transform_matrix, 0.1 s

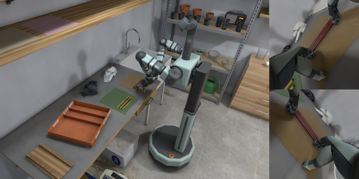R 406 -77 864, 4 3 -100, 99 12 4, 62, tips 12 3 104, 18 77 106, 3 78 105, -11 78 102. L 403 87 863, 1 -2 -100, -99 13 -1, 64, tips 12 -1 105, 18 -78 105, 3 -78 105, -10 -78 102. Base. Camera -305 1377 2039, 41 -67 -62, -84 -54 3
right matrix: -0.122 0.992 0.036 0.406 0.992 0.122 0.026 -0.077 0.021 0.039 -0.999 0.864; gripper: 0.062; thumb: 0.012 0.003 0.104; index: 0.018 0.077 0.106; middle: 0.003 0.078 0.105; ring: -0.011 0.078 0.102
left matrix: -0.126 -0.992 0.011 0.403 -0.992 0.125 -0.022 0.087 0.020 -0.014 -1.000 0.863; gripper: 0.064; thumb: 0.012 -0.001 0.105; index: 0.018 -0.078 0.105; middle: 0.003 -0.078 0.105; ring: -0.010 -0.078 0.102
base: 0.000 0.000 0.000

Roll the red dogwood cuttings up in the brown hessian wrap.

right matrix: -0.123 0.992 0.036 0.405 0.992 0.123 0.025 -0.077 0.021 0.038 -0.999 0.862; gripper: 0.065; thumb: 0.012 0.000 0.104; middle: 0.003 0.077 0.105
left matrix: -0.126 -0.992 0.011 0.403 -0.992 0.126 -0.021 0.087 0.019 -0.014 -1.000 0.862; ring: -0.010 -0.079 0.102
